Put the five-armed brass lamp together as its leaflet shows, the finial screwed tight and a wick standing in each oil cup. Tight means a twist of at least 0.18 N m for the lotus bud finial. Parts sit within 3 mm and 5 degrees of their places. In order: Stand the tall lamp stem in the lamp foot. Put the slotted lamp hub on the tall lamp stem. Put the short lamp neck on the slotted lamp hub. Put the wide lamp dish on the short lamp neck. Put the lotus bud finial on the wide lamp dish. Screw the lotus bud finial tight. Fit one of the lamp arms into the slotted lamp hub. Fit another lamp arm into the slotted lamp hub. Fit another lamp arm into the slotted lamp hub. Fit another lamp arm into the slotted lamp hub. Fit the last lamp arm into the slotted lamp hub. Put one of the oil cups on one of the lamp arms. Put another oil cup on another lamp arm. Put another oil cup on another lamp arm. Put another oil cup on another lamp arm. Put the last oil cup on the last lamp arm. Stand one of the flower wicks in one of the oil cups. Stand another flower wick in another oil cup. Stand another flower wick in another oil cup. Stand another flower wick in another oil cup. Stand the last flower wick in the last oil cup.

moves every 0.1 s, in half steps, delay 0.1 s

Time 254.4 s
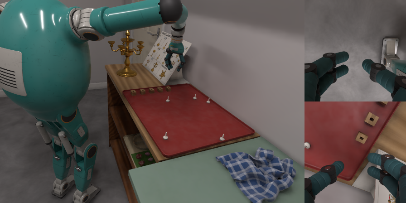C529 R540593507506599508420500560035t500475645i512526647m488526646e514514434 L325726544500600500590500456020t500519646i512482647m488482647e297598551

R604542443503494497500t500503500i500498500m500498500
R604542443503494497500t500501501i500498501m500498501
R604542443503492497500t500502500i500496500m500496500
R600542445503492497500t500503500i500495500m500496500
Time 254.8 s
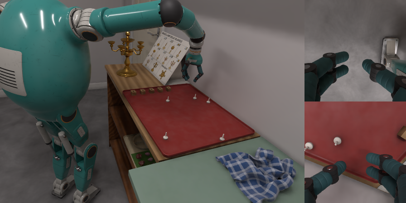C529 R563602494507599511417500556029t500478645i512524647m488524647e515516433 L325726544500600500590500456020t500519646i512482647m488482647e297598551

R598540445503494497500t500501500i500499500m500499500e517536528 Le500500500
R585534454503496497500t500505499i500497499m500497499
R561522469502496495500t500501500i500499500m500499500
R534514478t500503499i500497499m500497499
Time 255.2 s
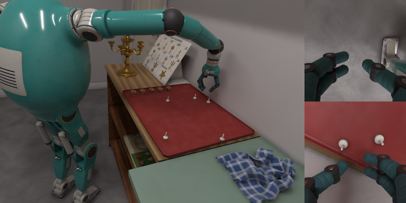C529 R583610484508599513415499553022t500481645i512520646m488520646e518524439 L325726544500600500590500456020t500519646i512482647m488482647e297598551

R514506492t500499501i500498501m500498501
Rt500501500i500499500m500499500
Rt500499501m500499501
hold
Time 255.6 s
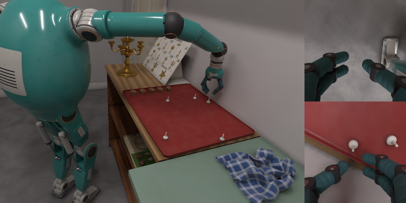C529 R586611482509599514415500552020t500482645i512518646m488518646e519527441 L325726544500600500590500456020t500519646i512482647m488482647e297598551

R501508497
R502524495
R502536495501500502500
R501540497
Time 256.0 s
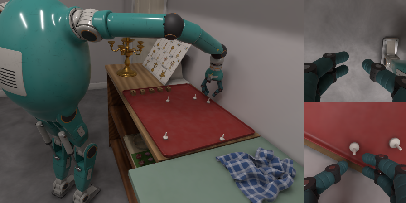C529 R586615481509599514415500552021t500481646i512518646m488518647e519529441 L325726544500600500590500456020t500519646i512482647m488482647e297598551

R500530500
R501512502
R500502500
hold
